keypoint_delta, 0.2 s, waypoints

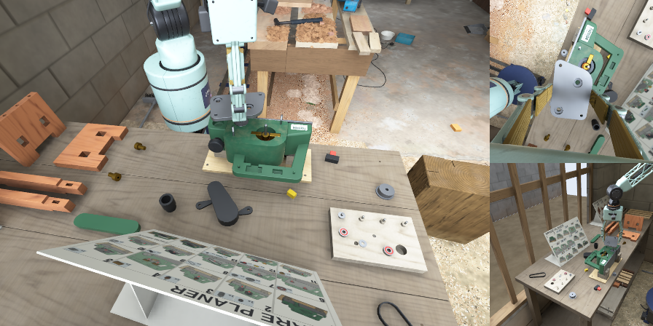R -33 350 497, -1 100 1, 10 1 -100, 94. Camera 582, -3 77 64, 100 4 0

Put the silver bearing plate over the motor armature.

R534506490528501488477499508
